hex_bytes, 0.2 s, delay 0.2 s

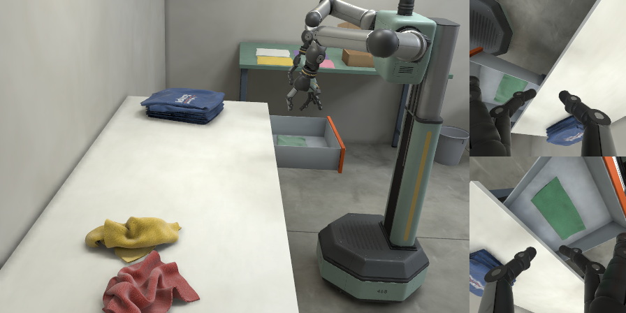R 337 643 2341, -18 98 -10, 79 9 -60, 37, tips 0 -28 145, 23 102 129, 0 26 147, -23 102 129. L 284 620 1897, -20 97 16, -90 -11 -42, 36, tips 0 28 145, 23 -102 129, 0 -26 146, -23 -103 129. Base. Camera 1625, 2 41 91, 100 -5 0

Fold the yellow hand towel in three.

800800800800800800B61800800800800800800800800800800800800800800800800800800B6680080080080080080080080080080080080091EA797FF
